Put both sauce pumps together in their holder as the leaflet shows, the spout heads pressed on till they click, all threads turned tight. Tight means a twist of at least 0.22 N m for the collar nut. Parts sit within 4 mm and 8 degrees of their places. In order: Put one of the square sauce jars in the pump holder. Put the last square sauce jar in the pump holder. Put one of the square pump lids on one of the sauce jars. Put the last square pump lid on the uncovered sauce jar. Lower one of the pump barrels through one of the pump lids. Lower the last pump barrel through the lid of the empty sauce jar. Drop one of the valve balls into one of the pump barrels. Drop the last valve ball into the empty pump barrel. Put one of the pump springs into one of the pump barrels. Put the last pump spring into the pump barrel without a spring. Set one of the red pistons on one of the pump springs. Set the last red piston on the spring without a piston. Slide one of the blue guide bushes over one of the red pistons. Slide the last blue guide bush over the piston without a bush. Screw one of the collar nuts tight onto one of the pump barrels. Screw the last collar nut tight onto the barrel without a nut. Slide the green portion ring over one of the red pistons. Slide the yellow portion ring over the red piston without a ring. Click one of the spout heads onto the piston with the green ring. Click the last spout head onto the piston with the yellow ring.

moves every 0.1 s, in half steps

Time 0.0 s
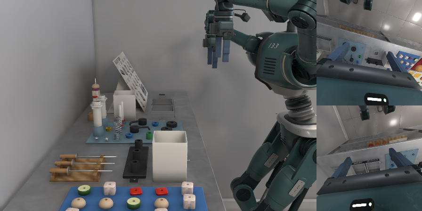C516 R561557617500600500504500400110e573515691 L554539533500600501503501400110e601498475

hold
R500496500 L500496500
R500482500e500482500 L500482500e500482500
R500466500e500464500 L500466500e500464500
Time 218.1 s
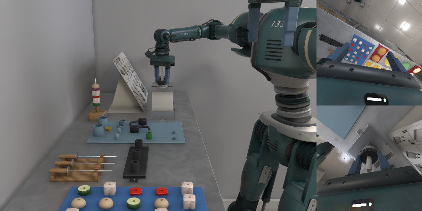C516 R502578618500600499417501556045e568519656 L557517421500600501528500404110e623491399

R500502500501616499500
R500502500501616501500
R500502500501614501500
R500502500500614500500
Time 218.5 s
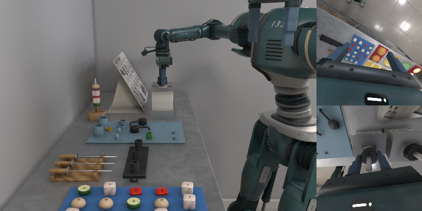C516 R502578618500600500495500600045e568519656 L557517421500600501528500404110e623491399

R500500500500616500500e499508499 Le500498500
R500500500500616500500
R500500500500618500500
R500502500500618500500
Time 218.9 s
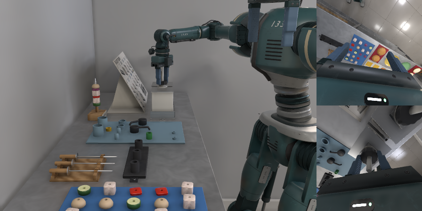C516 R502578618500600500562500579045e568520656 L557517422500600501528500404110e623491399

R500500500501616499500
R500500500500614500500
R500500500500614500500
R500500500500616500500
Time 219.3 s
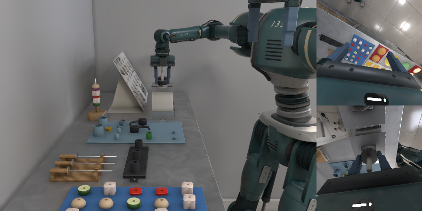C516 R502578618500600500600500498045e568519656 L557517422500600501528500404110e623491399

R500500500500616500500
R500500500500608500500
R500500500500570500500
hold
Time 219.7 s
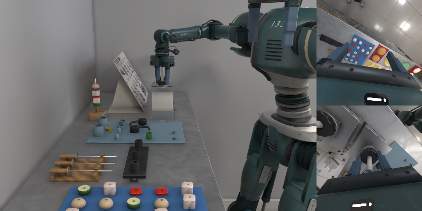C516 R502578618500600500575500434045e568519656 L557517421500600501528500404110e623491399

R500500500500504500500
hold
R500500500500500500511
hold
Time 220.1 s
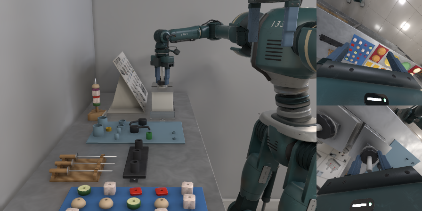C516 R502578618500600500574500432051e568519656 L557517421500600501528500404110e623491399

hold
hold
R500500500500492500500
R500500500500454500500
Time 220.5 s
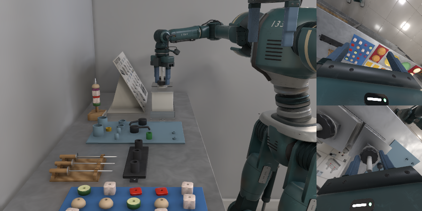C516 R502578618500600500574500433056e568519656 L557517421500600501528500404110e623491399

R500500500500414500500
R500500500500390500500
R500500500500386500500
R500500500500384500500
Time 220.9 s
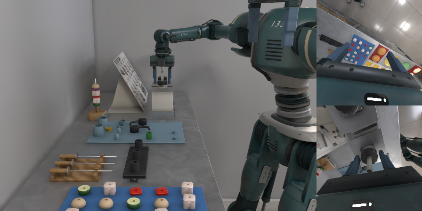C516 R502578618500600500600500497056e568519656 L557517421500600501528500404110e623491399

R500500500500384500500
R500500500499386499500
R500500500499386499500
R500500500500386500500
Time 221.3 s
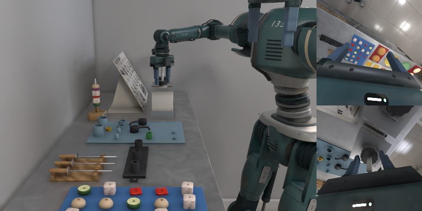C516 R502578618501600499570500571056e568519656 L557517421500600501528500404110e623491399

R500500500500384500500e500504500
R500500500500384500500
R500500500500386500500
R500500500500386500500
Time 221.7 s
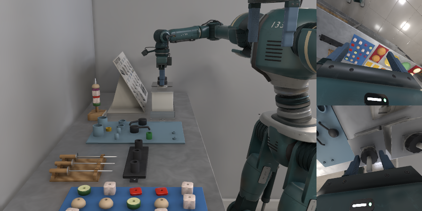C516 R502578618500600500505500600056e568519656 L557517421500600501528501404110e623491399

R500500500500384500500
R500500500499384499500
R500500500499384499500
R500500500499386499500
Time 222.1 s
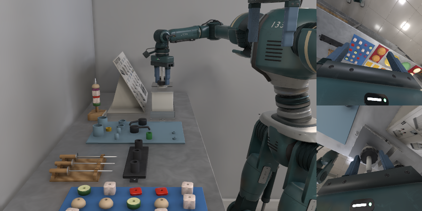C516 R502578618501600500423501564056e568519656 L557517421500600501528500404110e623491399

R500500500500386500500
R500500500500386500500
R500500500500384500500
R500500500499384499500
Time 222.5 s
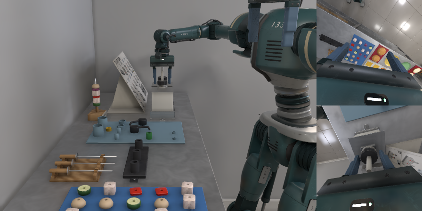C516 R502578618500600500401500487056e568519656 L557517421500600501528500404110e623491399

R500500500499386499500
R500500500499386499500e501508501 Le499500499
R500500500500386500500
R499500499499380501500
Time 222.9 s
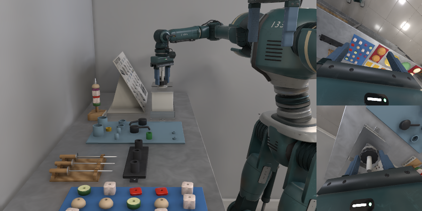C516 R502578618500600500440500420056e568520656 L557517421500600501528500404110e622491399

R501502501500380500500
R500500500500384500500
R500500500500392500500
R500500500500430500500
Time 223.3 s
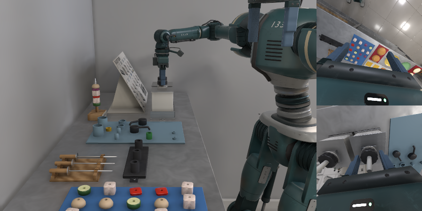C516 R502578618500600499518499402056e568519656 L557517421500600501528500404110e623491399

hold
hold
R500500500
R500500500501500499485
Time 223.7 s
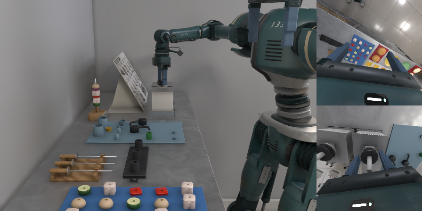C516 R502578618500600500530500405056e568519656 L557517421500600501528500404110e623491399

hold
hold
hold
R500500500500508500500
